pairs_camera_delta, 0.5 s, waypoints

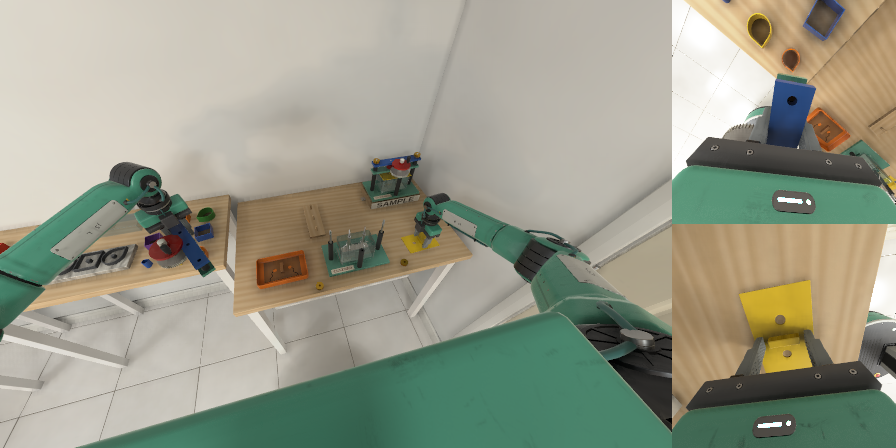R 366 66 967, 0 66 75, 30 71 -63, 58. L -465 33 679, -1 65 76, 71 -53 46, 36. Base. Camera 1586, 0 -66 -75

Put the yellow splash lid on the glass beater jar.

R: position x=+1 y=-1 z=+0 rotation rx=-0.1 ry=+0.0 rz=+0.0 grip=-25 | L: position x=+0 y=-1 z=-1 rotation rx=-0.4 ry=+0.2 rz=-0.2 grip=-10 | base forward=+0 left=+0 turn_left=+0.0
